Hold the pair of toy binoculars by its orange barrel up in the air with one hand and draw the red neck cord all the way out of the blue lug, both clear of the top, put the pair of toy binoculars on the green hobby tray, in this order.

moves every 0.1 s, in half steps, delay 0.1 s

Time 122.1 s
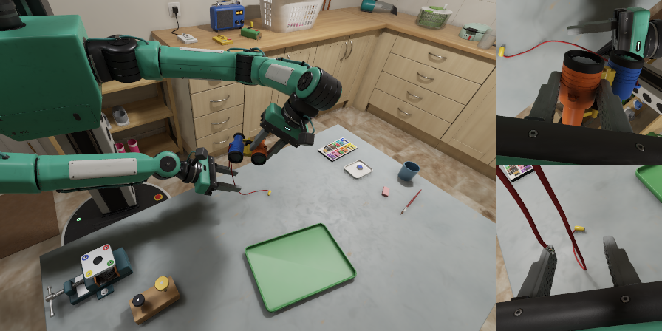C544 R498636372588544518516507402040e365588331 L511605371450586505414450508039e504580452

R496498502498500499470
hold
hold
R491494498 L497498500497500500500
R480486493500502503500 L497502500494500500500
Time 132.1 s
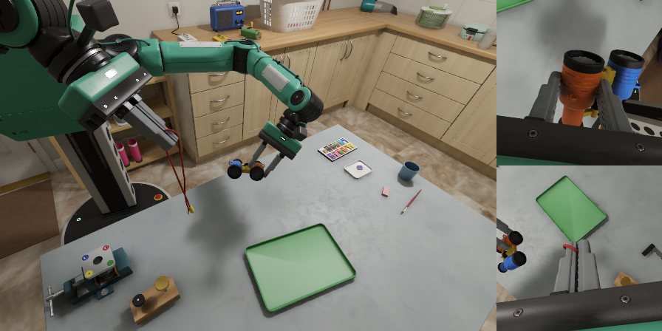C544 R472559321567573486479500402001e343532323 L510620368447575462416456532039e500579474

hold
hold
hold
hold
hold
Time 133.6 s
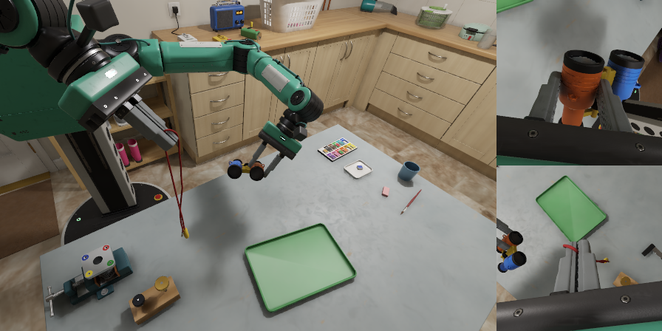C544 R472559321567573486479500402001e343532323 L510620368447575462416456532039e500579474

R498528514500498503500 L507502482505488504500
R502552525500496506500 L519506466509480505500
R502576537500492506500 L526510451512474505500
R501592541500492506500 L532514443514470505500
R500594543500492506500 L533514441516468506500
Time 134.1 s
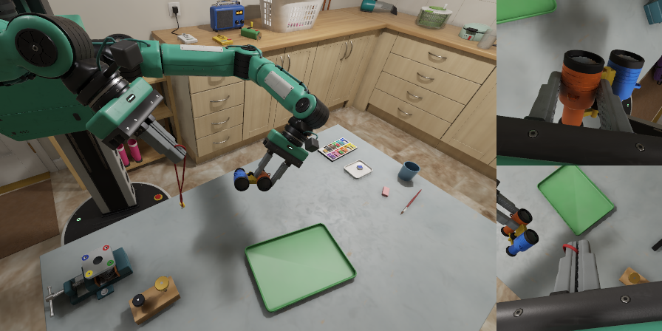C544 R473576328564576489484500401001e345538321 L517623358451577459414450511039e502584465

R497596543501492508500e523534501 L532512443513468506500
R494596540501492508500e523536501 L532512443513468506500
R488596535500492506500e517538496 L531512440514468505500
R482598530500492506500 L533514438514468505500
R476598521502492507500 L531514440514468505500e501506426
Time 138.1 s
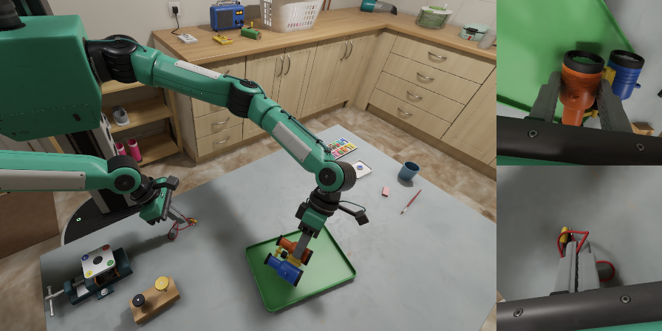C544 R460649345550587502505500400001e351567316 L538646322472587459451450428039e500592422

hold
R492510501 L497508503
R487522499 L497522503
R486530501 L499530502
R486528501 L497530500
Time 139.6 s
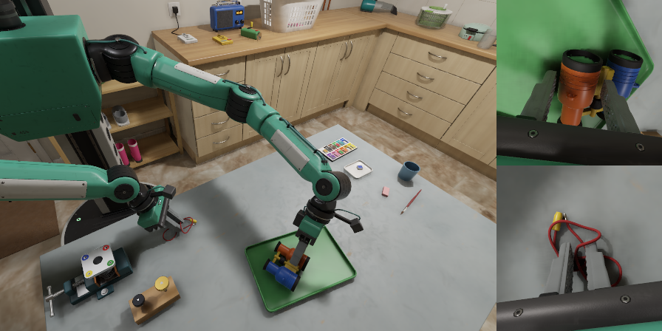C544 R457657345549587502505500400025e350570316 L538654322472587459451450428049e499596420

hold
R499496502 L496496502500500500507
R494490500 L498490506
R487480499 L502478510
R476464500 L507460517
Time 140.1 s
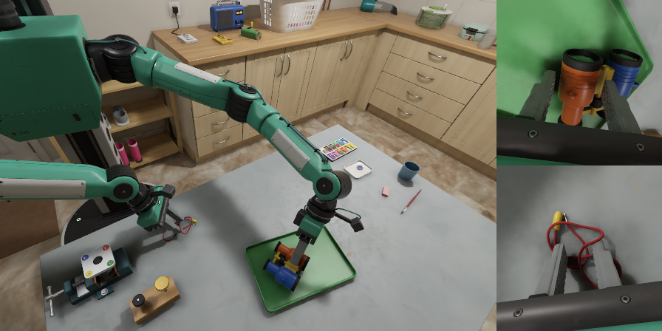C544 R456655345549587502505500400028e349569315 L539652323472587459452450428051e499595421

R467448501501500498540 L510444522498500499529
R460434500500500500540 L512428523
R457428500500500500540 L512418523500500500500e508464507
R457428500500500500522 L510416519
R459434499 L507422517
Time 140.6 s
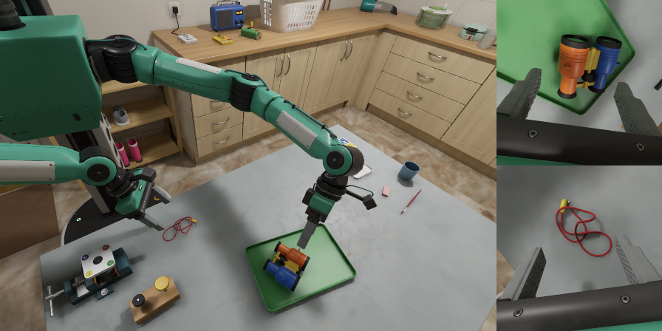C544 R447639345550587502505500400080e339557310 L542634328472587458451450428080e502587427

R469448499e473462495 L502442513
R480468499e486478498 L501462508
R492484501 L500480503
hold
hold
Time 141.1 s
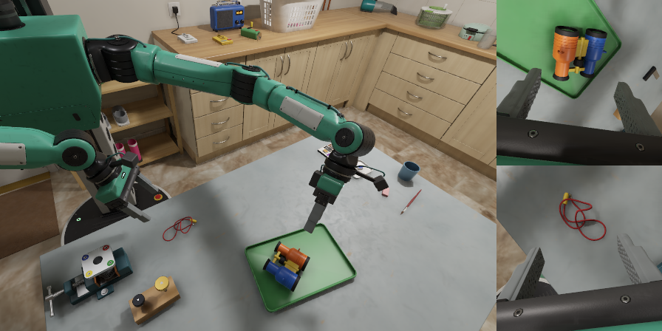C544 R442631344550587502505500400080e334551309 L543625330472587459451450428080e502584427

hold
R496498502
hold
hold
hold
hold
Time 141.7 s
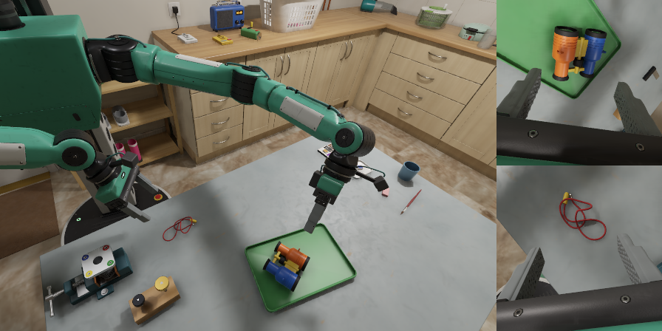C544 R442631344550587503505500400080e334551309 L543625330472587459451450428080e502584427

hold
hold
hold
hold
hold
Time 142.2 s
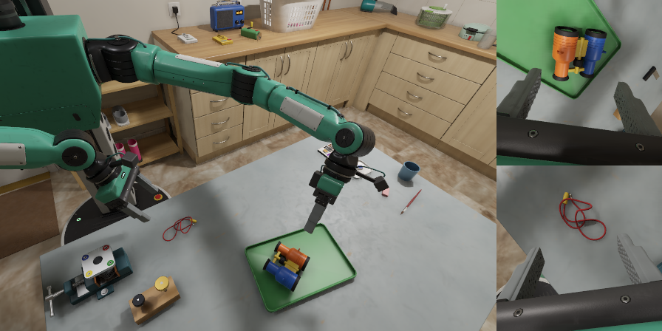C544 R442631344550587503505500400080e334551309 L543625330472587459451450428080e502584427

done
